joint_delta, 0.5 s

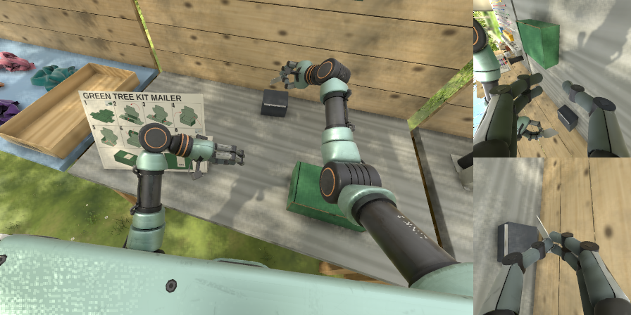R joints 50 -4 58 29 -56 -16, 819 -97 229, 74 46 -50, 57 -3 82, 0, tips 0 -7 144, 12 4 145, -12 4 146. L joints 3 1 125 57 -102 -70, 428 49 184, 18 -81 -55, 19 58 -79, 30, tips 0 25 145, 12 -23 146, -12 -23 147. Torso joints 711. Base. Head 7 56. Camera 125 9 660, 55 7 -83, 12 -99 0

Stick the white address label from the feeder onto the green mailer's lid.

R491473474617434322500t500505498i500496499m500496499 L500500500500500500499t500500500i500500500m500500500 B500500500 E499500
